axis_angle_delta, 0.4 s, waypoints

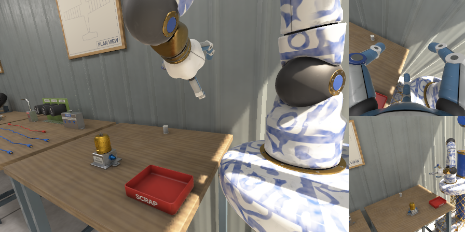R 309 5 1166, 14 -93 -33, -98 -10 -16, 102, tips 0 -59 147, 51 29 147, -51 29 147. Base. Camera 131 444 1171, 48 -84 -25, -87 -48 -8

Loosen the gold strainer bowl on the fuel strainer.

position: 1.0 1.3 -1.8; rotation: 0.27 -0.76 -0.59 28.6; thumb: 0.0 0.0 0.0; index: 0.1 0.0 0.0; middle: -0.1 0.0 0.0
base: 0.0 0.0 0.0
